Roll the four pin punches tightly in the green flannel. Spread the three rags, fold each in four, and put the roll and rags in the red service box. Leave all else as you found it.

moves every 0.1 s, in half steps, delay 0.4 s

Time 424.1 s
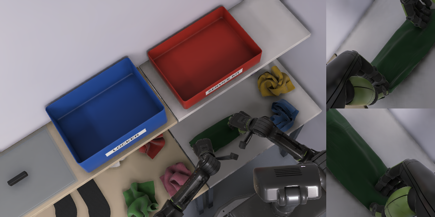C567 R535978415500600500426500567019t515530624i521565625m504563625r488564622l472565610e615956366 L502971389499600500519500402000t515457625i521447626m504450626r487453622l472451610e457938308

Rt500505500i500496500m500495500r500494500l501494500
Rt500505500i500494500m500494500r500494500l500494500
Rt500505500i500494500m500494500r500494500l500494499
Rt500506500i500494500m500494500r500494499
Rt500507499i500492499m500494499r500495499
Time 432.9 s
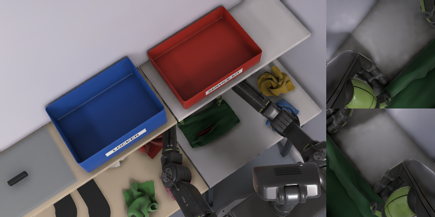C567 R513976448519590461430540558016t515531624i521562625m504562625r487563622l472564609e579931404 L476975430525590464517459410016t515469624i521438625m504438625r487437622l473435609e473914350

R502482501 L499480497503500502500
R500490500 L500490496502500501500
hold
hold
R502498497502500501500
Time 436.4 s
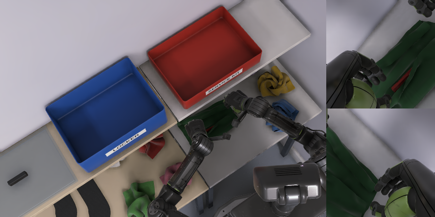C567 R530965435496600503433495574019t515531623i521564625m504566625r487566622l472568609e611948386 L495967410499600505523505403025t515472624i521432625m504431625r487430622l472428609e458931321

R497506498t500499500 L506512506
R498504499 L500510504
R498504499 L496508503500498500500
R498504499498500499500 L491506504500496500500
R499504497 L486502504501496498500
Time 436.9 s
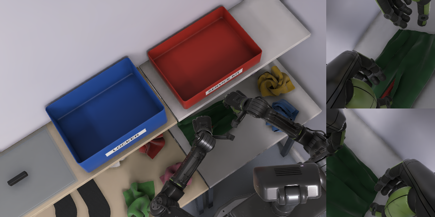C567 R529967436497600504433495574022t515529625i521565625m504565626r487566622l472568609e611948386 L503970415499600505505505400029t515475625i521431625m504431625r487430622l472428609e460931325

R498504499 L485498503501494498500
R498506499 L484498500502492501500
R499504497 L483500497502492501500
R497504496500502500500 L481500494500490500500
R497506496 L480498491500488500500
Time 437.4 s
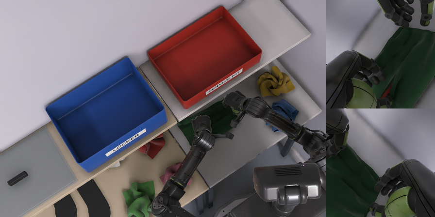C567 R529969436497600503433496574021t515529624i521565625m504565626r487566622l472568609e611949386 L501973417500600505507505400029t515475625i521431625m504431625r487430622l472428609e461932325

R497506496 L481498489500488500500
R499506497498500499500 L481498489500488500500
R499506497 L481500489500488500500
R497506498 L482500488500486500500
R497506496500502500500 L482502488499486502500
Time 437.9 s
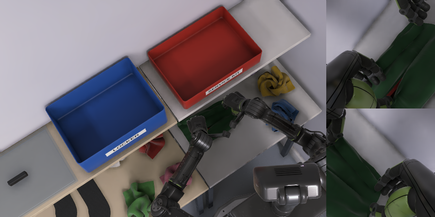C567 R528971436498600503434496575021t515529624i521565625m504565626r487566622l472568609e610949385 L497973416499600505516505401029t515475625i521431625m504431625r487430622l472428609e460932323

R499506497 L482502488499488502500
R499506497 L481502489500488500500
R499506497 L484502488500488500500
R499506497499502497500 L485504489500490500500
R501506498 L489504491502492501500
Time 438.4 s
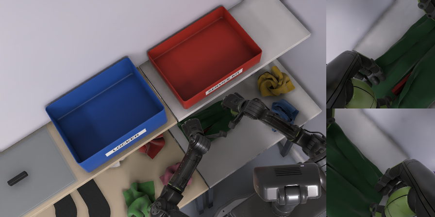C567 R528973435498600502434497575021t515529624i521565625m504565626r487566622l472568609e610949384 L491974413499600505528505404029t515475625i521431625m504431625r487430622l472428609e460934321

R501506498500500500500 L491502491500494500500
R499504497 L493502492500494500500
R498502499 L494502494
hold
R501498498 L499498497
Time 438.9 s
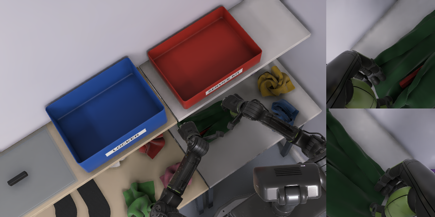C567 R528975435499600501435498576021t515529624i521565625m504565626r487566622l472568609e609950384 L487975411498600505537505407029t515475625i521431625m504431625r487430622l472428609e460935318

hold
hold
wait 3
L500498500
hold
hold
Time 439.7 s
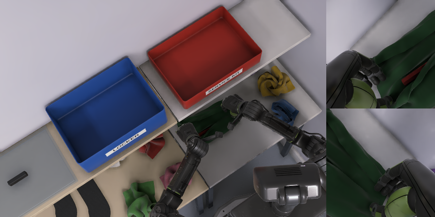C567 R528977435499600501435498576021t515529624i521565625m504565626r487566622l472568609e609950383 L486976410498600505540505408029t515475625i521431625m504431625r487430622l472428609e459935317

L501498498
hold
L502494497e495494502
L503488495502498501500
L504484493503498502500
L510482487506500501500
L514484483506500501500
L515490481503500502500
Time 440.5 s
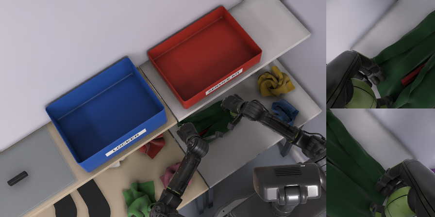C567 R528977435499600501435498576021t515529624i521565625m504565626r487566622l472568609e609950383 L486975410498600505540506409029t515475625i521431625m504431625r487430622l472428609e459935317

L514498483
L512502486502500501500
L510506490
L507508492
L504508497
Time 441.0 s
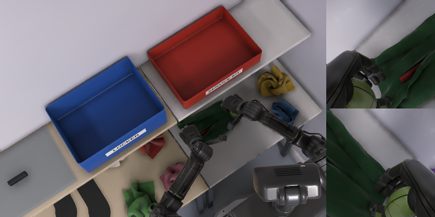C567 R528977435499600501435498576021t515529624i521565625m504565626r487566622l472568609e610950383 L488972407496600509540510409029t515475625i521431625m504431625r487430622l472428609e459936315

L503508499
L501508498
L500506500
L498504503
L498502503
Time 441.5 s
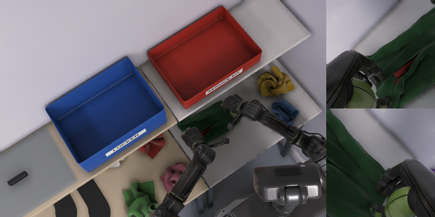C567 R528977435499600501435498576021t515529624i521565625m504565626r487566622l472568609e609950383 L491974405496599510540511409029t515475625i521431625m504431625r487430622l472428609e460937314

L495500504
L494498506
L493498508t500501500
L493498508
L494498506
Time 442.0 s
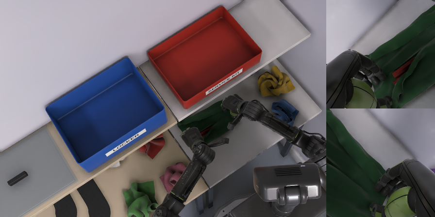C567 R528977435499600501435498576021t515529624i521565625m504565626r487566622l472568609e609950383 L490976406496599510540510409029t515475625i521431625m504431625r487430622l472428609e460938314

L494498506
L493498508
L493498508
L494498506
L494498506
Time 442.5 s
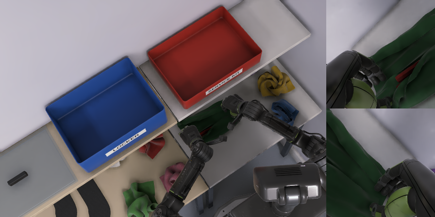C567 R528977435499600501435498576021t515529624i521565625m504565626r487566622l472568609e609950383 L489976408496599510540510409030t515476625i521431625m504431625r487430622l472428609e460937315

L494498506
L495498504
hold
hold
hold
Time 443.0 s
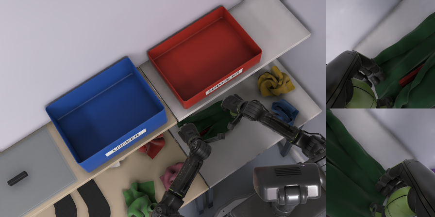C567 R528977435499600501435498576021t515529624i521565625m504565626r487566622l472568609e609950383 L487976411496599510540510409030t515476625i521431625m504431625r487430622l472428609e460936316

L501490498
L501482498498500499500e492488509
L498474499497500498500
L498470499496500500500
L501472498
L501478498498500499500
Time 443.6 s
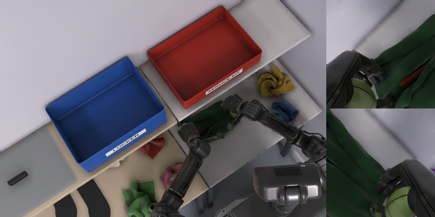C567 R528977435499600501435498576021t515529624i521565625m504565626r487566622l472568609e609950383 L486976411496599510540510409030t515476625i521431625m504431625r487430622l472428609e460936317

hold
hold
L501498498
hold
Rt500494500i500506500m500506500r500506500l501506500 Lt500506500i500494500m500494500r500494500l500494500
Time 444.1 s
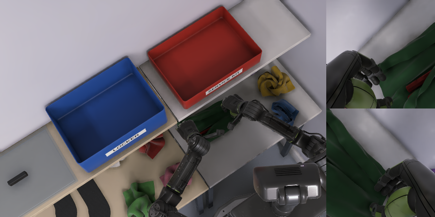C567 R528977435499600501435498576021t515529624i521565625m504565626r487566622l472568609e609950383 L486969411497600507541507409030t515476625i521431625m504431625r487430622l472428609e458933319

Rt500493500i500507500m500507500r500507500l501507500 L500498496498500499500t500517500i500482500m500483500r501487500l500483500
R498494499 L500498491r501487500l500485500
R498492499l500502500 L500498488497498498500m500489500r500488500
R498492499 L501500487497498498500l500497500
R500494500 L500502488497498498500
R500496500 L499504493
L500504496
